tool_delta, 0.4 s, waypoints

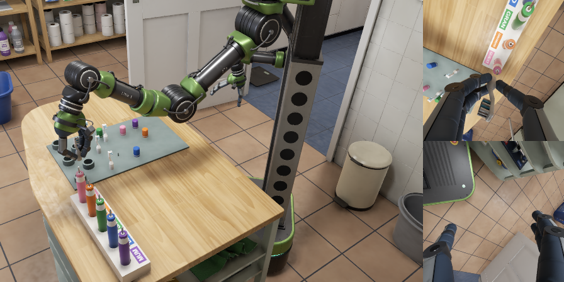R 140 1046 1794, -36 93 4, -92 -37 11, 126, tips 0 -75 146, 12 74 147, -12 74 147. L -340 765 947, 4 100 6, -56 7 -83, 4, tips 0 11 145, 12 -11 146, -12 -10 146. Base. Camera 1806, 4 59 81, 100 -6 0

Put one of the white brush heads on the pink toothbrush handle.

R500500500i500500500m500500500 L503511512499500500496t500496498i500503499m500505498 B500500500
